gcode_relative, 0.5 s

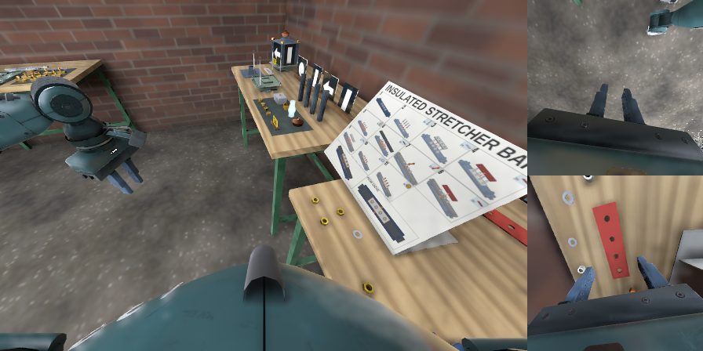R 374 -680 120, 0 0 -100, -34 94 0, 76. L 399 330 127, 1 0 -100, -98 21 0, 26. Base. Head 0 46. Camera 109 0 456, 70 0 -72, 0 -100 0

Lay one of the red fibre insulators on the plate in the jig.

T1 G91 G1 X-0.3 Y-1.0 Z-17.8
